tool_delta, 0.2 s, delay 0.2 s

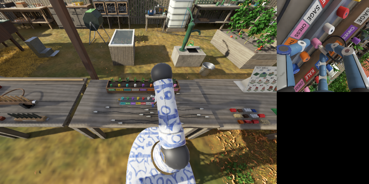R 158 747 538, -27 71 65, -21 -70 68, 35, tips 0 -43 147, 14 8 146, -15 8 146. Base. Head 0 51. Camera 826, 0 78 63, 100 0 0

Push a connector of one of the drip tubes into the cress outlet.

R502505492539491516506t500514500i511508500m489507501 B500500500 E500500
